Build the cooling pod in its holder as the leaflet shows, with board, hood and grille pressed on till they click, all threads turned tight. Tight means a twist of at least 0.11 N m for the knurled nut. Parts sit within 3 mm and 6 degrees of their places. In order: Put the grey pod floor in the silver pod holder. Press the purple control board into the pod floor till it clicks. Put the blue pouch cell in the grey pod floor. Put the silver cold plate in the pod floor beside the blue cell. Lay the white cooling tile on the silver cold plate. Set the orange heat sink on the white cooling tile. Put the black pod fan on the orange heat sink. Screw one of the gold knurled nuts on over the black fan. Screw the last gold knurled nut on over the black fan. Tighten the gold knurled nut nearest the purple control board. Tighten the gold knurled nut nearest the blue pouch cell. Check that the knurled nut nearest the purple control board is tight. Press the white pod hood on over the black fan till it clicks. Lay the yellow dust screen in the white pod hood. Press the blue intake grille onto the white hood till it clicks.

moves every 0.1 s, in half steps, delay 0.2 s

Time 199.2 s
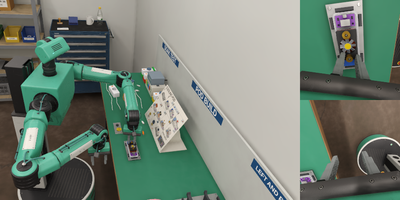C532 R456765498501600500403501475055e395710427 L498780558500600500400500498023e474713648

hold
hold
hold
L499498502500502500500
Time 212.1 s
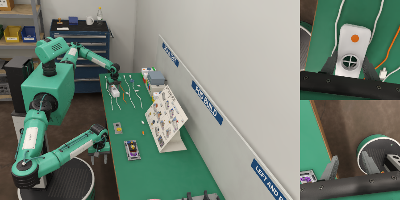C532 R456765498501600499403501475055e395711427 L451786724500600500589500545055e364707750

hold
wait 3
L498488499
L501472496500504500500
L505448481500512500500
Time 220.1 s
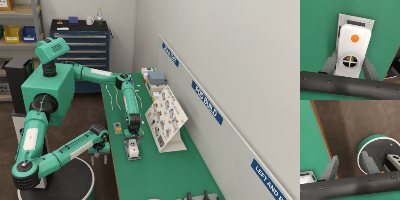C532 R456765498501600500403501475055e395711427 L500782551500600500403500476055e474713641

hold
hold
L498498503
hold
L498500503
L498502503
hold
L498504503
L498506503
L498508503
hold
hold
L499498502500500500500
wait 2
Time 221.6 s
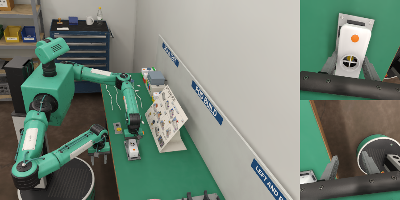C532 R456765498501600500403501475055e395711427 L500782551501600499403500476055e474714641

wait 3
L499502502500500500490
L499506502
L499510502
L499514502
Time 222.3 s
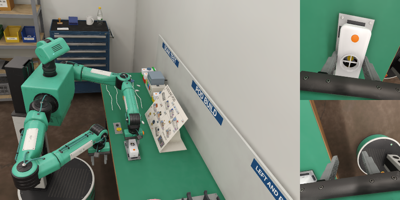C532 R456765498501600500403501475055e395711427 L500782551500600499403500476055e474713641

L499518502
L499522502
L498526503
L498528503
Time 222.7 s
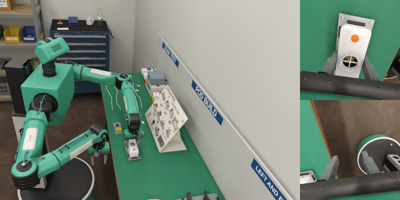C532 R456765498501600500403501475055e395711427 L500782551501600499403500476055e474714641

L498528503
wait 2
L498518503
L498508503
L498502503
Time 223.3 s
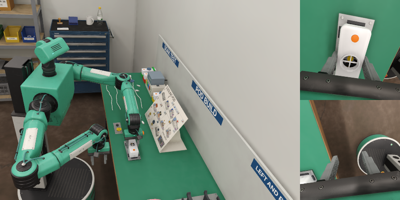C532 R456765498501600500403501475055e395711427 L500782551501600499403500476055e474714641

L498498503
L498494503
L499492502
L499492502
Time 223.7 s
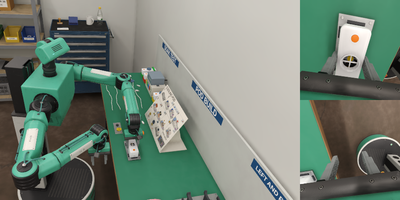C532 R456766498501600500403501475055e395711427 L500782551500600499403500476055e474714641

hold
L499500502
L499502502
L499502502
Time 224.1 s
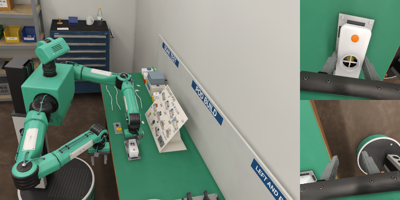C532 R456765498501600500403501475055e395711427 L500781551500600499403500476055e474713641

hold
hold
L498500503500500500514
hold
hold
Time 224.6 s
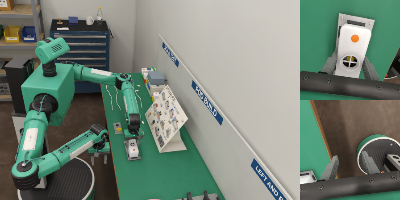C532 R456765498501600500403501475055e395711427 L500782551501600499403500476059e474714641

hold
R498498509500504500500 L499486502
R501500521500508500500 L499464502
R508504546500518500500 L498450506
R513506575500532500500 L497450518
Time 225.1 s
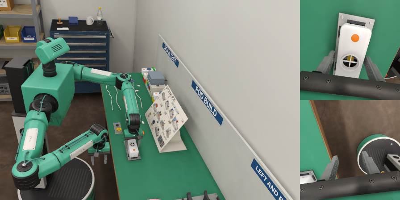C532 R456765498501600500403501476055e395711428 L500781551500600499403500476069e474713641

R517508603500546500500 L498464539500504500500
R521510624500554500500 L495482566500506500500
R524514637500560500500e642536580 L493494595500508500500
R525514639500562500500e635532590 L491500621500508500500
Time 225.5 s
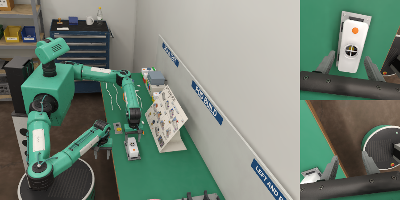C532 R459767512501600500400501498055e411715433 L500772555501600499403500477069e474708646

R524512637500562500500e625528603 L488500634500510500500
R525512639501564498500 L488500639500510500500
R523512638501564498500 L490500638500510500500
R523512638501564498500 L491500641502510501500
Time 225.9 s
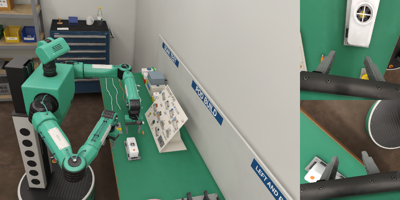C532 R465770541500600499409500541055e440722452 L499772578501600499401501483069e473707669

R524512637500562500500 L489498640502512501500
R525514639501562498500 L488498642502512501500
R522512630501558498500 L489500640499510502500e431494611
R519510610501552498500 L489500637499510502500
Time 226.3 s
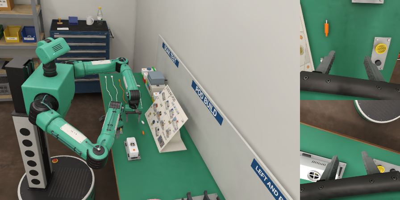C532 R470773570500600499437501577055e460729478 L497772608501600499400501491069e464707696

R516508585501540498500 L489500637502510501500
R509506554501526498500 L490500636503510500500
R505502526501514498500 L490498636503510500500
L490498638502512501500
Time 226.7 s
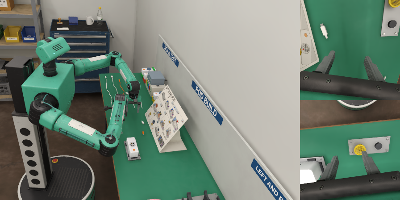C532 R474775594500600499469501595055e468733502 L495772638501600498400501498069e447706719

L490498636502512501500e413498562
L491500634500510500500e416498554
L492500637500510500500e419500547
L490500638502510501500e423504539
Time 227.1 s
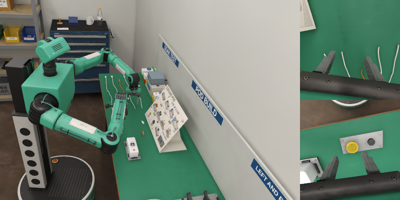C532 R475776598501600499475501597055e468733506 L494773667500600499400501507069e428706735

L490498638502510501497e427504533
R498498499 L491498634501510498497e435504526
L492498637501512498500e441502521
L492498637502512501500e454502515
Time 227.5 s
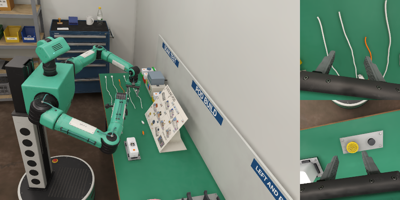C532 R475776598501600499475501597055e468734506 L492773697500600499401500514066e410707744

L490498636502510501500e462502511
L492498637501510498500e468502509
L490498638501512498500e478500506
L490498638502512501500e490500503
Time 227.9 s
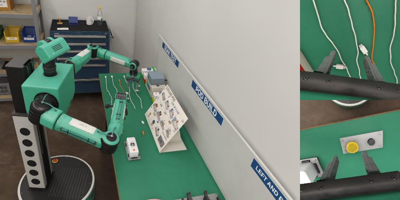C532 R475776598501600499475501597055e468734506 L490773726500600499402500522066e399707747

L492500637502510501500e503500500
L492500637501510498500
L491506624501510498500
L492518610503510500500
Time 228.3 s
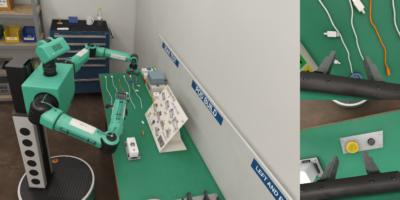C532 R475776598501600499475501597055e468734506 L489774756500600498404501530066e395707748

L496528585502508501500
L498534556
L499528527503502500500
hold
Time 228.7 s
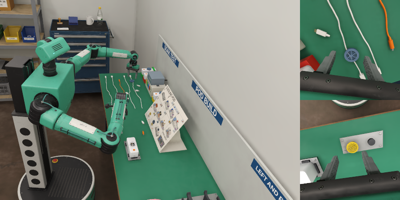C532 R475776598501600499475501597055e468734506 L487777780500600498407501536066e400708747

hold
hold
L500498497
hold
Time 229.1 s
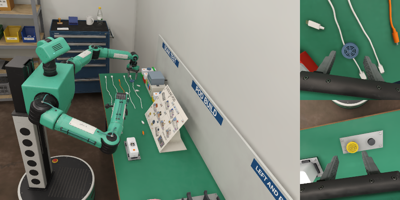C532 R475776598501600499475501597055e468734506 L487781784500600499407501537066e402709746

hold
hold
hold
R498498496 L496496495
L496494492
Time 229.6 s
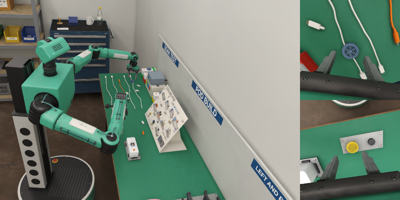C532 R475776598501600499475501597055e468734506 L487781784500600499407501537066e402709746

R498498496
hold
hold
L500498497
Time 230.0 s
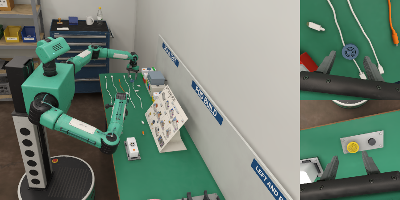C532 R475776597501600499475501597055e468734505 L487781783500600499407501537066e401709747

R496500502500500500496 L498500499500500500497
R488506509 L498506499
R486516512 L498518499500500500497
R491528506 L497530498
R497536500500500500495e497512500 L497534498500500500496
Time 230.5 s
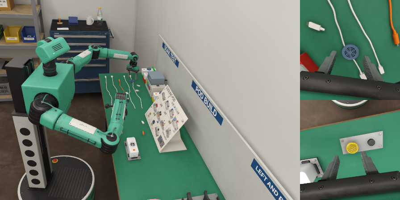C532 R474776598501600499475501597051e468734506 L487782783500600499407501537063e402709746

R500538497 L497526498
R500532497 L497514498
R497522498
R498512499
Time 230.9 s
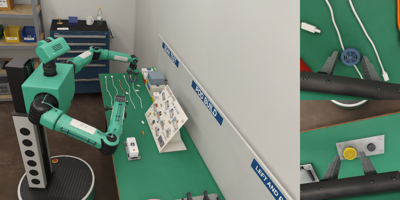C532 R473784599500600499475501597046e467737507 L487789783500600499407500537056e403711746

R498504499
R498500499501500498497
L498498499500500500482
hold
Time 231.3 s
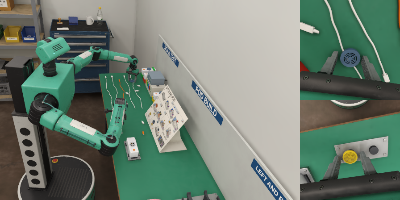C532 R473787599500600499475501597046e467739507 L487790783500600499407501537056e403712746

hold
hold
R498498499500500500487
hold
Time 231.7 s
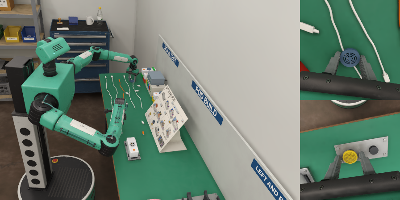C532 R473787599501600500475501597043e467739506 L487790783500600499407501537045e403712746

L498496499500500500490
hold
R497498498500500500497
hold
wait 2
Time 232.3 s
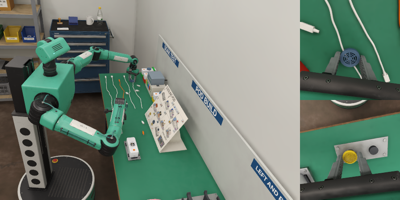C532 R473787599501600499475501597033e467739506 L487790783500600499407501537044e403712746

hold
R504486488
R512472474
R526448449
R537430428
R549428406
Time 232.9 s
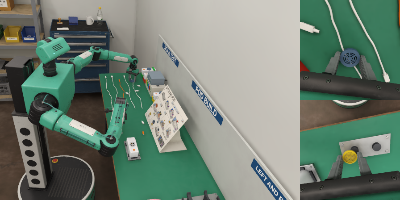C532 R475783596501600499475501597033e467737504 L487790783500600499407501537044e403712746

R557438392502500501500
R561458383
R562478386e468474420
R555496398
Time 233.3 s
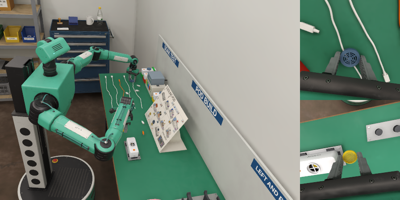C532 R487770576501600500475500597033e464729488 L487790783500600499407501537044e403712746

R544506415
R529520442
R518528463
R506520482
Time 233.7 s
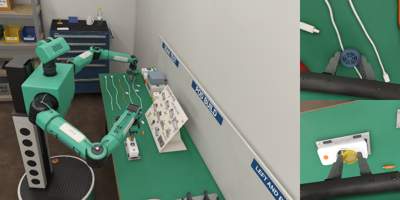C532 R498770556500600500475500597033e457726473 L487790783500600499407501537044e404712746

R500508493
hold
hold
hold
hold
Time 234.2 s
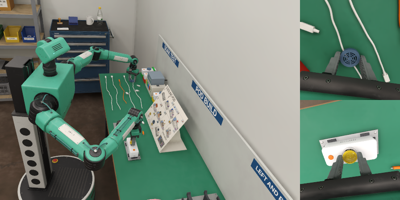C532 R499773553500600500475500597033e455727471 L487790783500600499407501537044e404712746

hold
R500500497
R500502497
hold
R498502499
R498504499
R498506499
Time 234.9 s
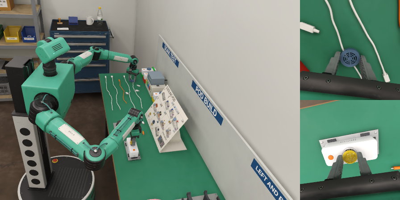C532 R499774553500600500475500597033e455728471 L487790783500600499407501537044e404712746

R498506499
R498508499
R498508499
R497506498
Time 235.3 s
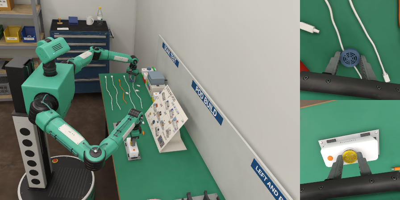C532 R500775553500600500475500597033e455728471 L487790783500600499407501537044e404712746

R497508498
hold
R498498499
hold
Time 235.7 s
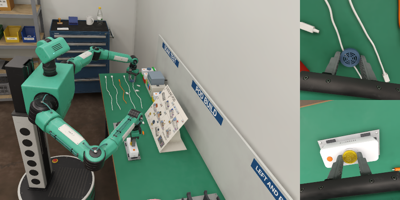C532 R500776553501600500475500597033e455729471 L487790783500600499407501537044e404712746

hold
hold
hold
hold
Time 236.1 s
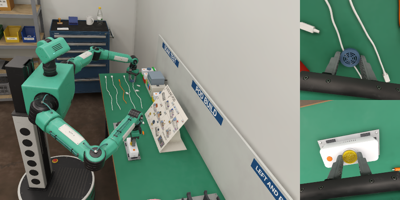C532 R500776553500600500475500597033e455729471 L487790783500600499407501537044e404712746

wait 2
R498498496
R498500496
R498502496
R498504499
R498506499
R498508499
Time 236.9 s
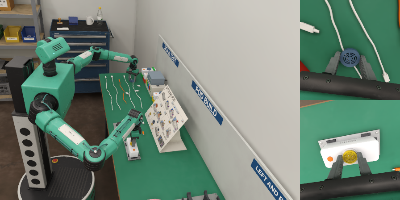C532 R500776553500600500475500597033e455729471 L487790783500600499407501537044e404712746

R498510499
hold
R498500499
hold
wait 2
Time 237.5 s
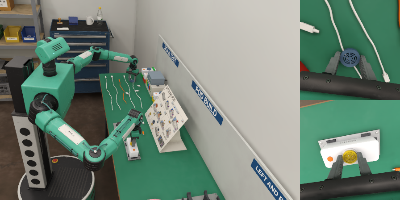C532 R500776553500600500475500597033e455729471 L487790783500600499407501537044e404712746

hold
hold
hold
R498500499500500500514
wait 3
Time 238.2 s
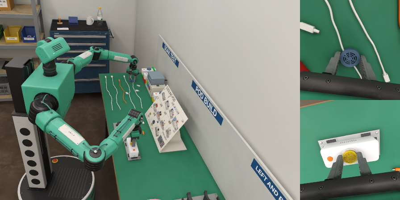C532 R500776553500600500475500597043e455729471 L487790783500600499407501537044e404712746

R498494496 L497494498
R494476485 L499482492
R490456470 L499466482500502500500
R483446439 L501440456500506500500
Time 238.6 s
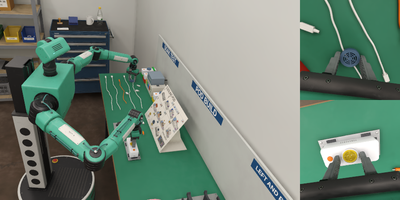C532 R500775553500600500475500597047e455729471 L487789783500600499407500537044e403712746

R477452412 L502424428500508500500
R470470387 L503428397500512500500
R465490371e417482411 L503448374500514500500
R464500365500500500500e405484413 L506474364500516500500
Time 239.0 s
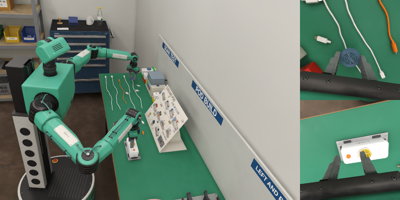C532 R496766539501600500475500597047e449724462 L488777772500600499409501541044e398709747

R466498366e401480419 L506490359498516499500
R470498381 L508498358497516500500
R473498399 L508498358497516500500
R482500431 L508500358499516502500
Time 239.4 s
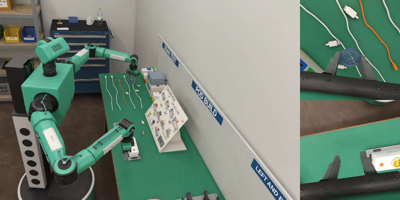C532 R489765511501600500475500597047e429720443 L489772744501600500414501551044e395707748

R490500457 L506500359500516500500e546498489
R495500481 L506500356498518499500e556494485
L506496359498518499500
R497498500 L506496359497516500500
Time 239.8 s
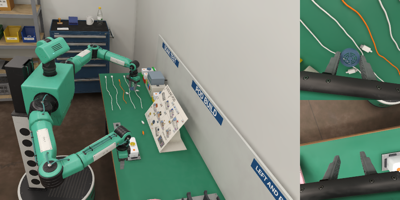C532 R486765498500600500475500597047e417718436 L491772714500600500421500561044e401708747

L505498361499516502500
R498498499 L506498359500516500500e587496461
L506496359498516499500
L507496362498516499500
